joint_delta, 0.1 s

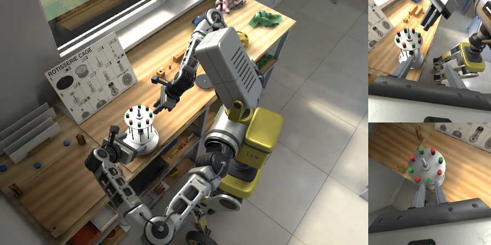R joints 126 17 -102 122 -91 66 -97, 366 32 275, 46 21 -87, 42 -91 1, 23. L joints 129 81 -119 108 151 -79 107, 351 237 312, -10 -81 -57, -99 13 0, 80. Torso joints 408. Base. Camera -8 722 1276, 19 -55 -81, -91 -42 7

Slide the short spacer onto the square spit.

R499501499501499499500500 L500499500500500501501500 B500500485
